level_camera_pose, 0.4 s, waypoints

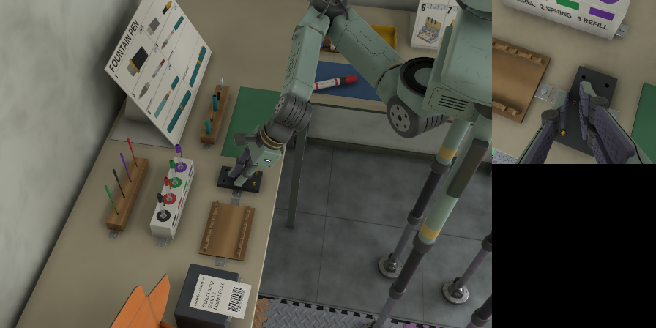R -19 1042 797, -50 86 -8, -17 0 99, 14. Camera 1865, 0 78 63, 100 0 0
R495761449450586492483500599014

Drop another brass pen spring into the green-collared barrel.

R495761449450587492484500599000
